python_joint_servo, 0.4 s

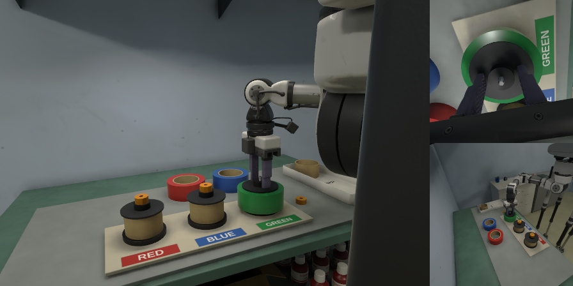R joints 79 90 -86 121 -89 93 -45, 637 -136 899, 1 0 -100, -100 7 -1, 46. Torso joints 617. Base. Camera 87 255 1140, 88 -42 -21, -44 -90 -4
arm.servo_j([1.381, 1.567, -1.501, 2.104, -1.547, 1.629, -0.778])
arm.gripper.move(0.046)
torso.move(0.617)
base.move(0.000, 0.000, 0.000)

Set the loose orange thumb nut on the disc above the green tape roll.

arm.servo_j([1.384, 1.581, -1.477, 2.104, -1.523, 1.642, -0.778])
arm.gripper.move(0.050)
